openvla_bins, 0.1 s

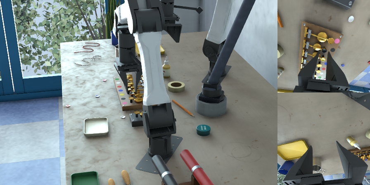R 147 -224 1840, -4 91 41, 17 41 -90, 75. L -25 -10 1558, 2 90 44, -96 13 -23, 26. Camera 705, -3 -90 -43

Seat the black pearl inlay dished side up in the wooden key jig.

128 128 128 128 128 128 253 128 128 129 129 128 128 89
